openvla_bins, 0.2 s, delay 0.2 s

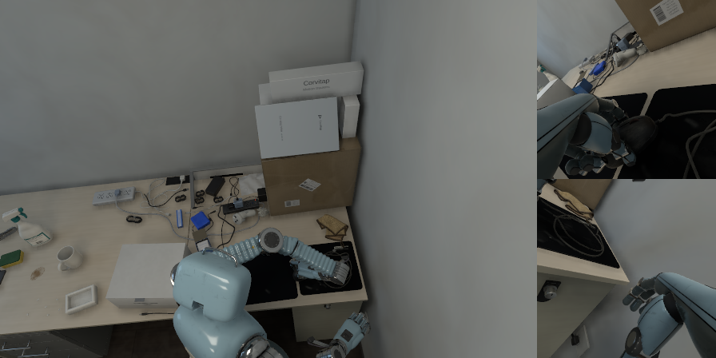R 316 606 1374, 10 62 78, 66 -63 41, 108, tips 16 23 126, 25 155 127, 7 155 127, -11 156 122, -28 156 103. L 169 410 1516, 16 67 73, 81 33 -48, 48, tips 14 -82 125, 28 -145 131, 8 -148 131, -9 -63 72, -21 -61 63. Camera 1501, -10 -61 -78

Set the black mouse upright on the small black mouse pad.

128 128 128 128 128 128 255 128 128 128 128 128 128 128 128 128 128 128 128 128 128 128 137 138 127 129 124 127 78 128 128 128 128 128 128 128 128 128 128 128 128 128 128 128
